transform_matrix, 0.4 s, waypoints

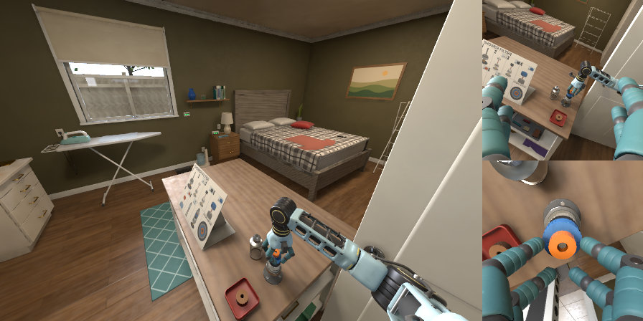R 438 -333 940, 0 -1 -100, -32 -95 1, 36, tips 19 -26 131, 19 26 131, -19 15 129, -19 -15 129. L 379 183 1380, 41 -87 -27, -83 -48 28, 112, tips 19 66 131, 19 -66 131, -19 -66 131, -19 66 131. Base. Camera 137 -39 1517, 82 -39 -42, -43 -90 0
right matrix: 0.949 -0.317 -0.001 0.438 -0.317 -0.948 -0.009 -0.333 0.002 0.009 -1.000 0.940; gripper: 0.036; thumb: 0.019 -0.026 0.131; index: 0.019 0.026 0.131; middle: -0.019 0.015 0.129; ring: -0.019 -0.015 0.129
left matrix: 0.368 -0.833 0.413 0.379 -0.108 -0.479 -0.871 0.183 0.924 0.275 -0.266 1.380; gripper: 0.112; thumb: 0.019 0.066 0.131; index: 0.019 -0.066 0.131; middle: -0.019 -0.066 0.131; ring: -0.019 0.066 0.131
base: 0.000 0.000 0.000

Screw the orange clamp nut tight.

right matrix: 0.780 0.625 -0.002 0.440 0.625 -0.781 -0.002 -0.350 -0.002 0.000 -1.000 0.941; gripper: 0.037; thumb: 0.019 -0.027 0.131; index: 0.019 0.027 0.131; middle: -0.019 0.026 0.131; ring: -0.019 -0.026 0.131
left matrix: 0.367 -0.833 0.414 0.379 -0.108 -0.480 -0.871 0.183 0.924 0.275 -0.266 1.380
